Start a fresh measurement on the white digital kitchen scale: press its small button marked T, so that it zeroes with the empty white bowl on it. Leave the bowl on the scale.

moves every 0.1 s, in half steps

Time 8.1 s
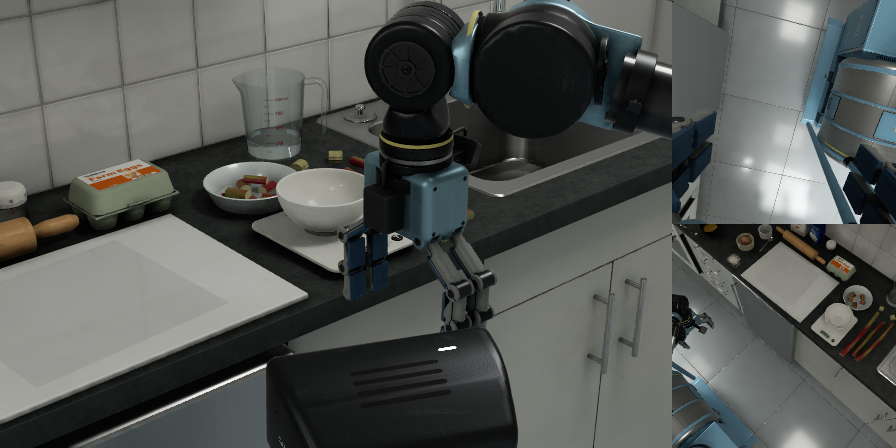C525 R516632474500600500562500422120

R499500498500500500460
R499500512502498499460
R499500531502496499460
R500502555503494497460
R502502574503494497460
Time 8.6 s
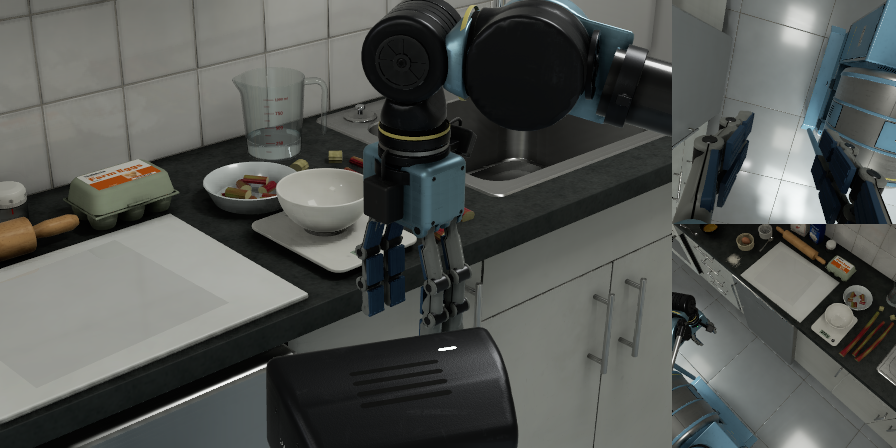C525 R516632483501600502565500424055

R502504587505492496460
R502504598507490497460
R501506605507488497475
R505506608506488495500
R503506608506490495500
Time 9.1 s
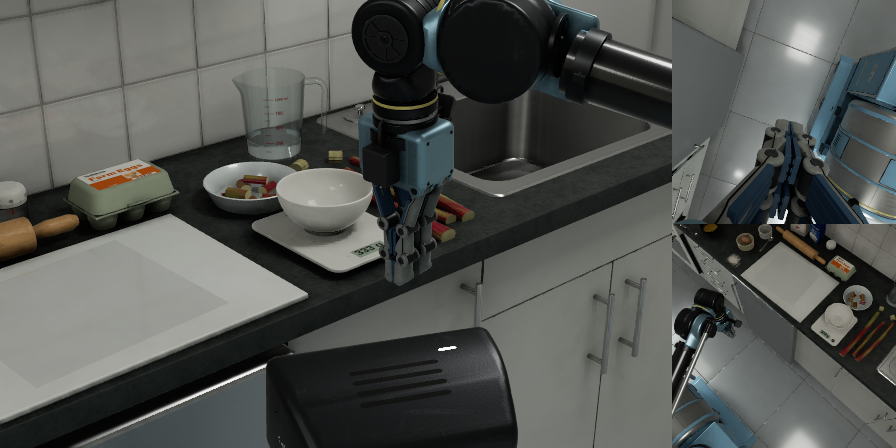C525 R517634511504600506572501430000

R503506608506490495500
R504508606506488495500
R504508606509488496500
R502508607509488496500
R502510607506490495500
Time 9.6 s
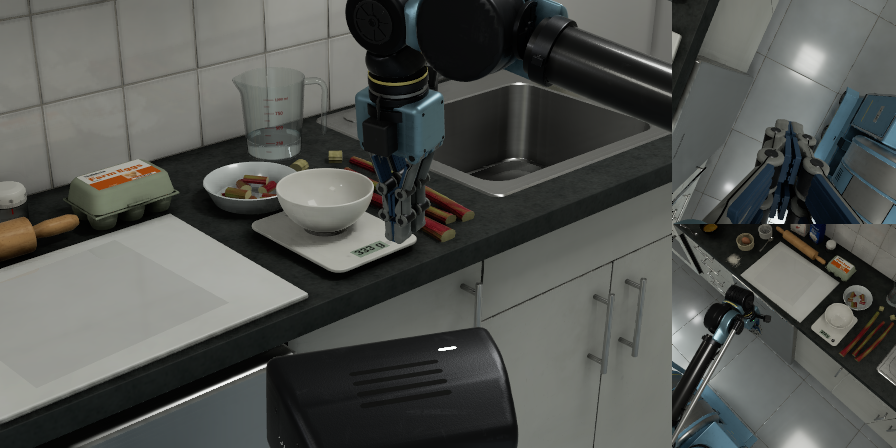C525 R518636540507599512579502438000

R504512606506490495500
R504514606509488496500
R502514607509488496500
R502516607506488495500
R502518607506490495500
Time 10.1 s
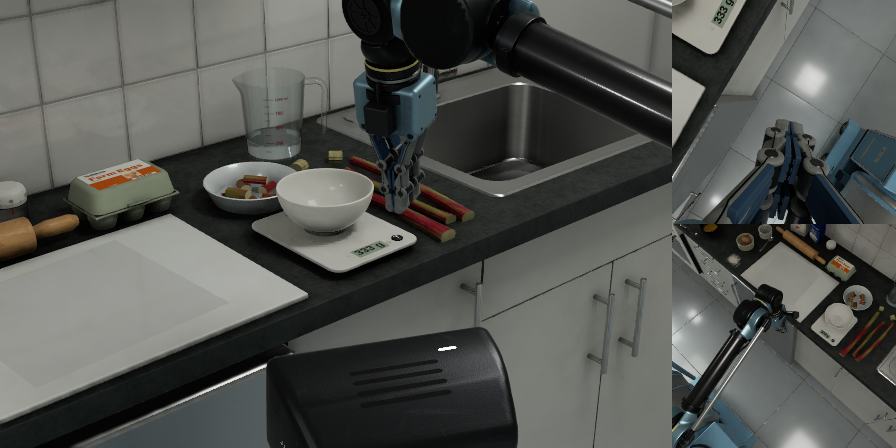C525 R519640569509598517585501447000

R502518607507490497500
R501520605509488496500
R503524604508488494500
R503526604506488495500
R503530604507488497500
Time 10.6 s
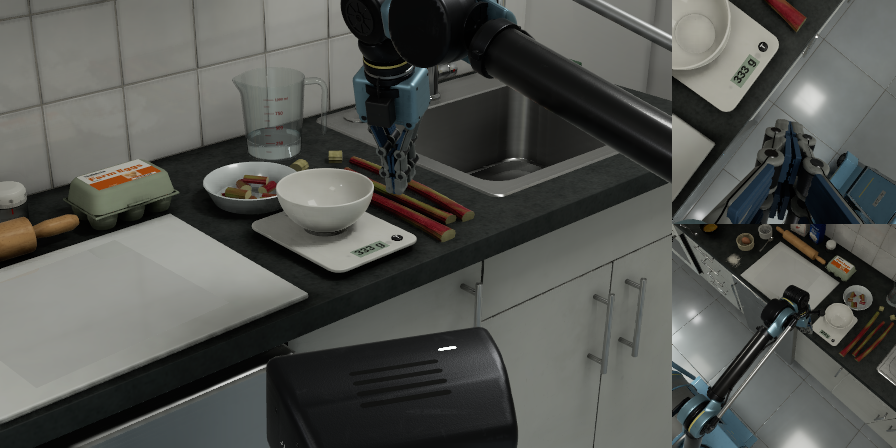C525 R520646595511597523589501455000

R501534600507490497500
R500540598506490495500
R502548598506490495500
R502554591
R501560576
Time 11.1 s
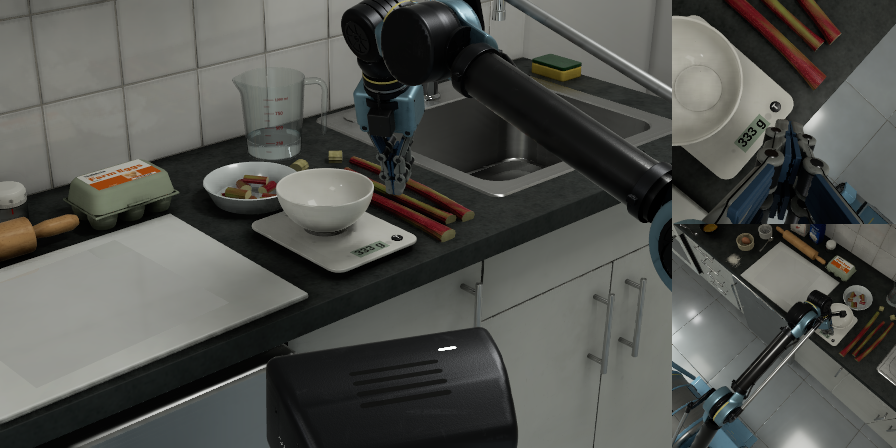C525 R521659623512595528593499463000

R500562559
R498558540
R498550525
R498538510
R498526501
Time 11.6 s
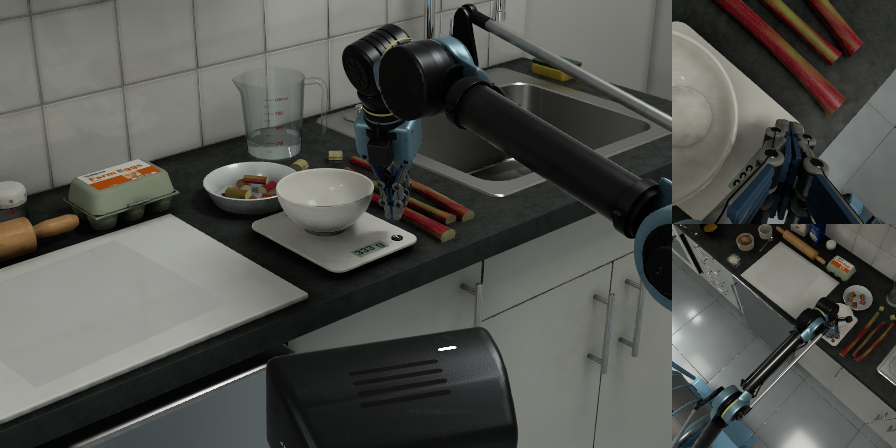C525 R521673632512595528593500463000

R497516499
hold
hold
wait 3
R497498497
hold
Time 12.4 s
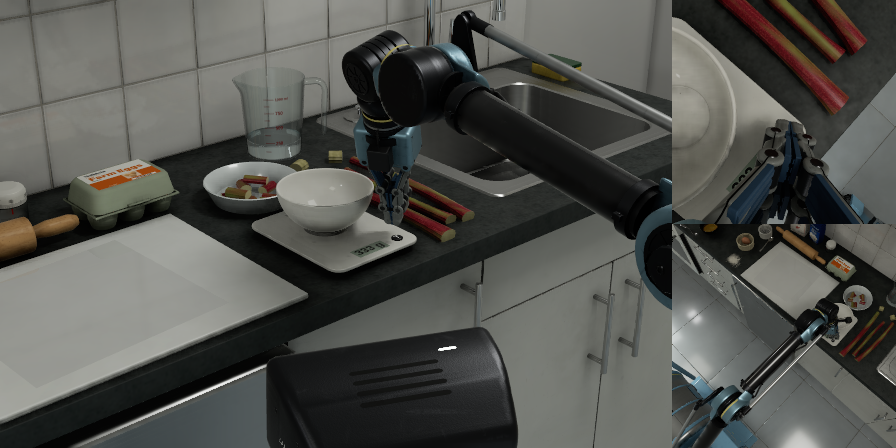C525 R521675631512595528593500463000

hold
hold
hold
R501502502
R502504505
R503506507
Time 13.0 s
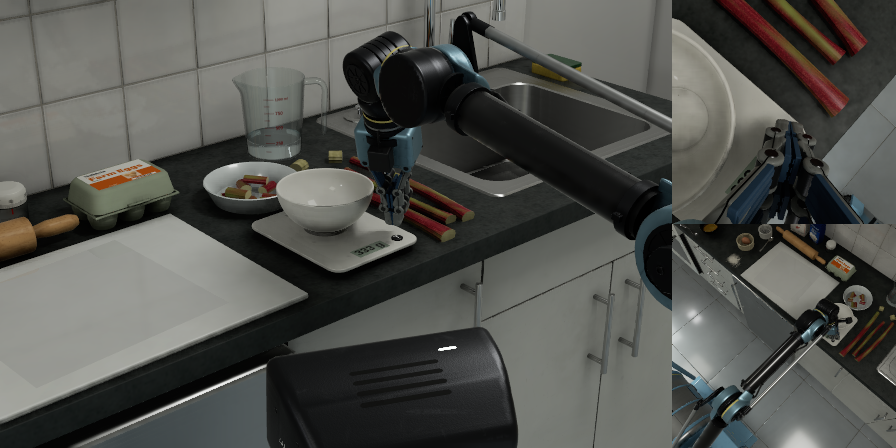C525 R521675632512595528593500463000

R501506506
R501508506
R502508505
R502508505
R502506505
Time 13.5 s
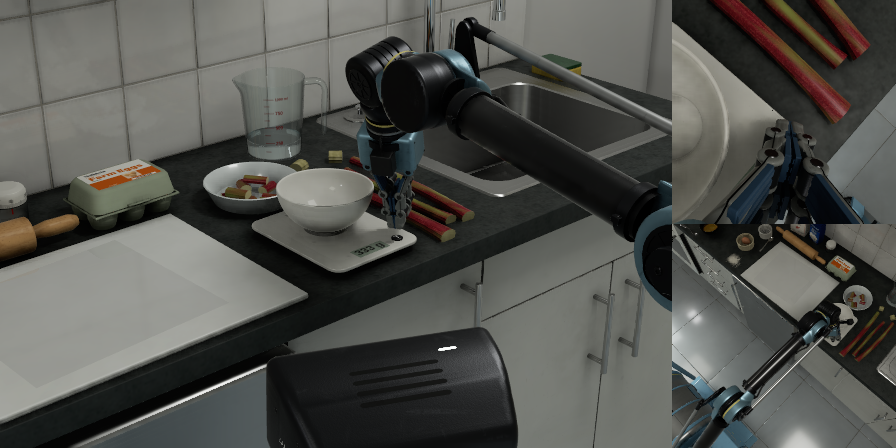C525 R522678634512595528593500463000

R500508504
R500508504
R502508504
R502510504
R500510500
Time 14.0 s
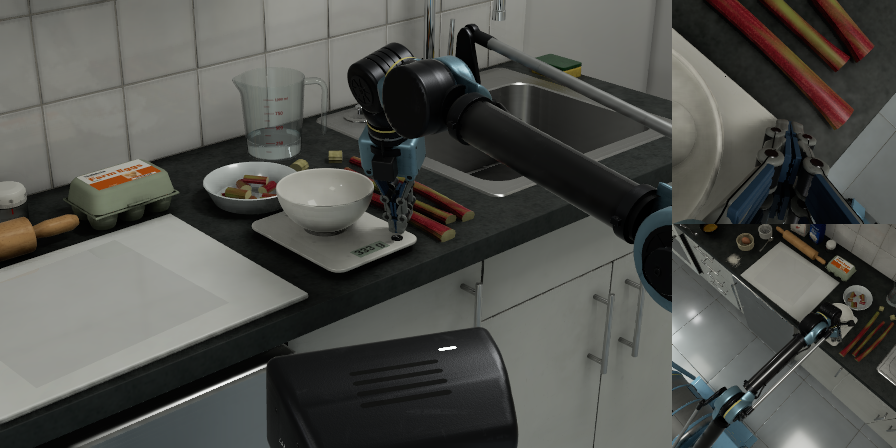C525 R522680636512595528593500463000

R498510501
R500508500
R497506499
R499504498
R497506499
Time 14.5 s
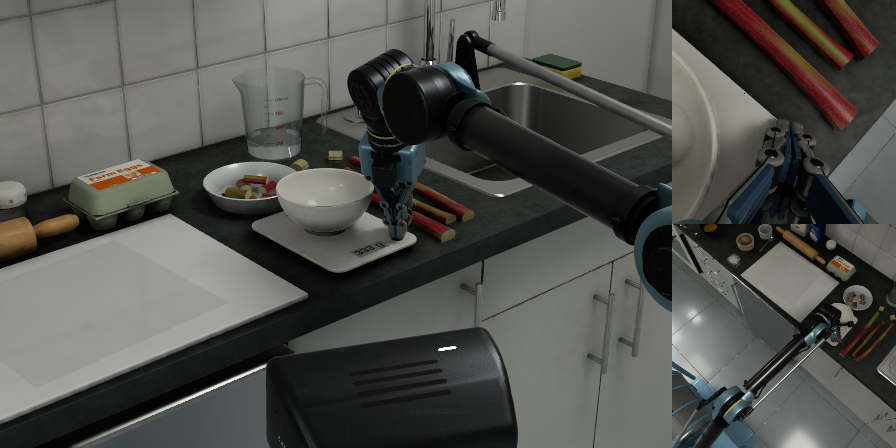C525 R523682636512595529593500463000

R499506498
R499498498
hold
R497500499
hold
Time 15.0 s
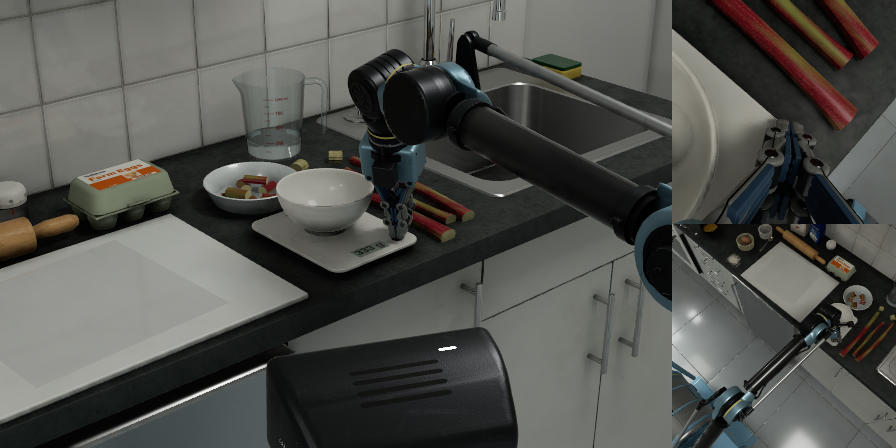C525 R523682636512595528593500463000

hold
hold
R499476498
R502448495
R512420488
R522406481500500500540
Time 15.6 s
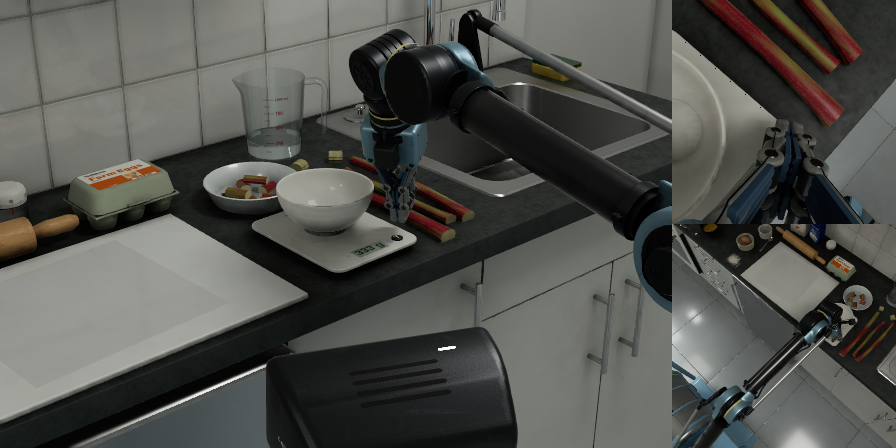C525 R524673635512595528593500463000

R533404470502500499540
R542410461502500499540
R551416453500498500540
R557424450500500500540
R553438452500500500540
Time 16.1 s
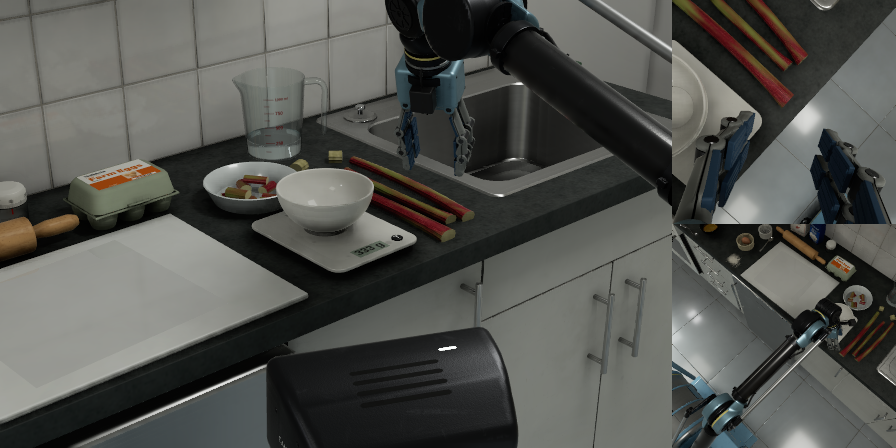C525 R536649625512595528593500463077

R547452457500500500540
R534468469500500500526
R523478479
R510490489
hold
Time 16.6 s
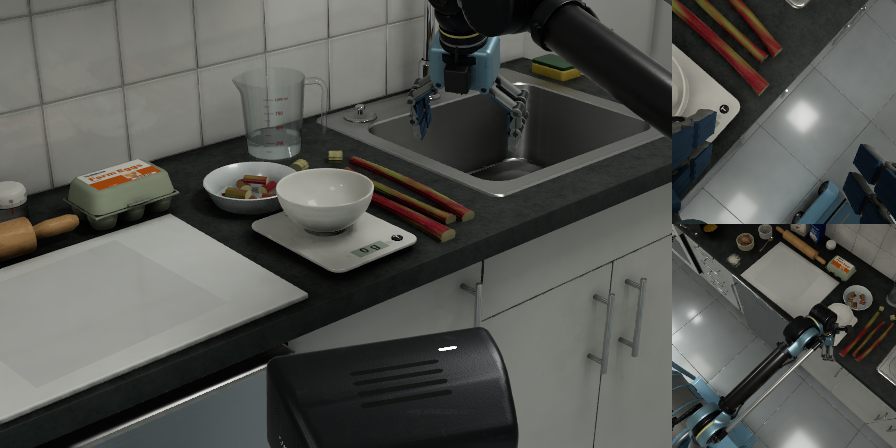C525 R545641617511595528593500463120

hold
hold
hold
hold
hold
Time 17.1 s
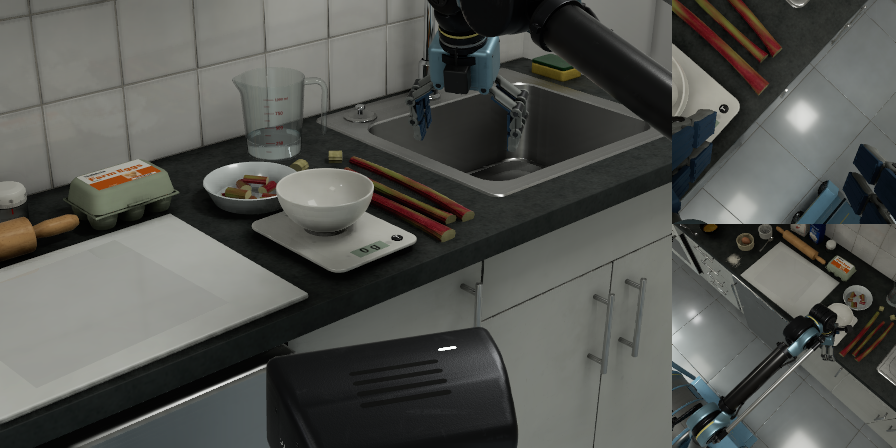C525 R545641618511595528593500463120

hold
hold
hold
hold
hold
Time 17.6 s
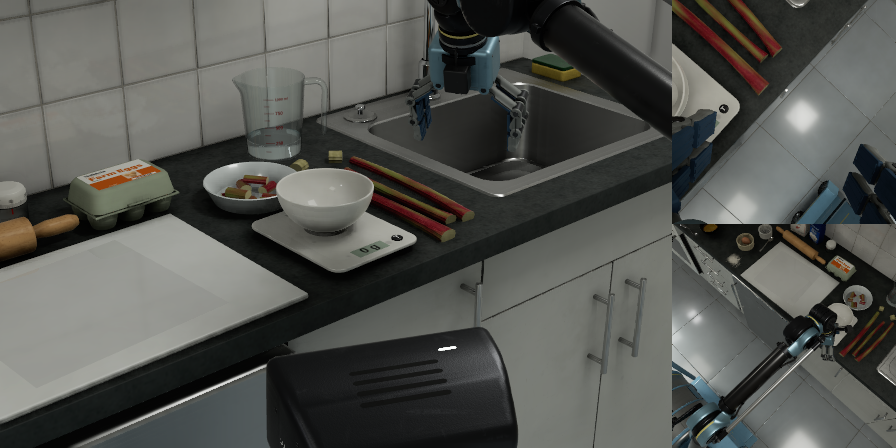C525 R545641618511595528593500463120

done
